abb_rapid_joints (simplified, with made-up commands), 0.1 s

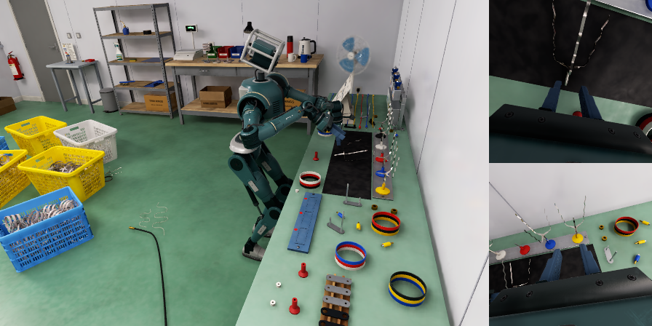R joints 70 76 -56 127 52 -68 53, 511 -316 271, 82 0 -57, 0 -100 0, 35. L joints 67 9 -67 89 56 -104 69, 483 -11 97, 17 -1 -99, 1 -100 1, 35. Torso joints 361. Base. Camera 579 -1750 887, -32 82 -47, 94 34 -6
T_ROB_R: MoveAbsJ [70.0,76.2,-56.2,127.1,52.2,-68.0,53.1], v10, fine, tool0;
T_ROB_R: g_MoveTo 35.0;
T_ROB_L: MoveAbsJ [66.9,8.9,-66.7,88.7,56.1,-103.6,69.2], v10, fine, tool0;
T_ROB_L: g_MoveTo 35.0;
Set_torso [361.4];
Set_base [0.0,0.0,0.0];

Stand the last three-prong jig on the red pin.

T_ROB_R: MoveAbsJ [70.1,76.2,-56.2,127.0,52.3,-68.1,53.1], v10, fine, tool0;
T_ROB_L: MoveAbsJ [66.3,9.1,-67.0,88.2,55.6,-102.8,68.6], v30, fine, tool0;
Set_base [-0.1,0.0,0.0];
